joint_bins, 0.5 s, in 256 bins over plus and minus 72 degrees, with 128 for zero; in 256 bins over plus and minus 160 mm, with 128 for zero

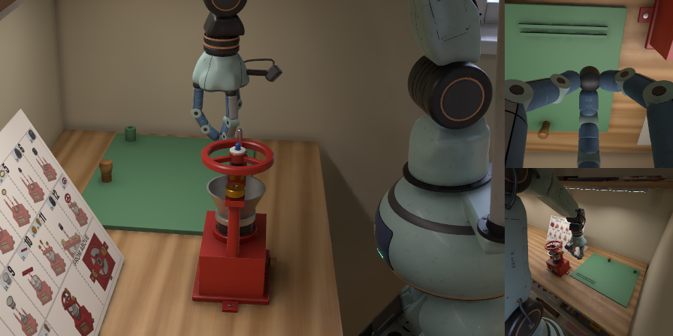R joints -11 4 116 -2 52 -48, 378 71 176, 0 -1 -100, 50 87 -1, 12, tips 0 -17 146, 15 10 146, -6 4 145. Torso joints 269. Base. Camera 312 1267 692, 0 -90 -44, -100 -3 4

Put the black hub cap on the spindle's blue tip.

105 123 112 125 150 151 0 128 128 128 128 128 128 128 128 128 128 128 128 128
